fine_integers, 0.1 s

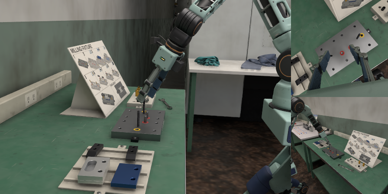R 526 43 127, 45 -17 -88, -35 -94 0, 70. Base. Camera 413 1092 387, 11 -96 -25, -99 -12 3
52577,4277,12743,29139,-5252,7476,7013,0,0,0

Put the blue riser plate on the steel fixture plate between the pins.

52380,10295,12744,29382,-4505,7538,10905,11,-17,0
